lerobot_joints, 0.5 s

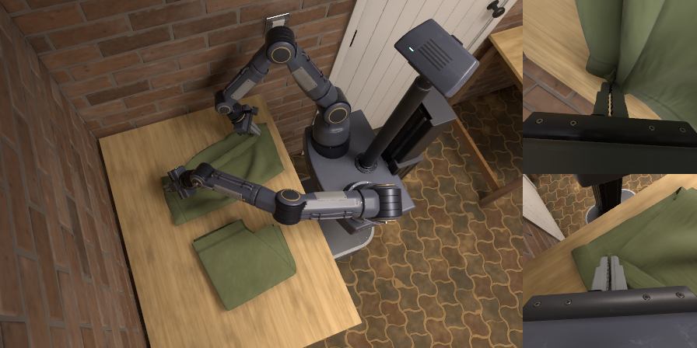R joints 10 34 -13 104 -4 71 -165, 323 -281 36, -51 30 -81, 50 87 1, 3. L joints -17 86 37 38 -74 40 -107, 724 -176 34, 57 -32 -76, -15 87 -48, 3. Torso joints 524. Base. Camera 674 417 1448, -20 -34 -92, -93 37 6
{"right_j1.pos": 10.3, "right_j2.pos": 33.8, "right_j3.pos": -12.6, "right_j4.pos": 104.1, "right_j5.pos": -4.4, "right_j6.pos": 71.1, "right_j7.pos": -164.7, "right_grip.pos": 3, "left_j1.pos": -17.0, "left_j2.pos": 86.1, "left_j3.pos": 36.7, "left_j4.pos": 37.9, "left_j5.pos": -74.1, "left_j6.pos": 39.5, "left_j7.pos": -106.8, "left_grip.pos": 3, "t1.pos": 523.6, "forward.pos": 0.0, "left.pos": 0.0, "turn_left.pos": 0.0}

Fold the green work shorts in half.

{"right_j1.pos": 10.0, "right_j2.pos": 34.0, "right_j3.pos": -12.7, "right_j4.pos": 104.0, "right_j5.pos": -4.7, "right_j6.pos": 71.2, "right_j7.pos": -164.6, "right_grip.pos": 25, "left_j1.pos": -16.9, "left_j2.pos": 86.1, "left_j3.pos": 36.5, "left_j4.pos": 38.2, "left_j5.pos": -74.4, "left_j6.pos": 38.8, "left_j7.pos": -106.3, "left_grip.pos": 25, "t1.pos": 523.5, "forward.pos": 0.0, "left.pos": 0.0, "turn_left.pos": 0.0}
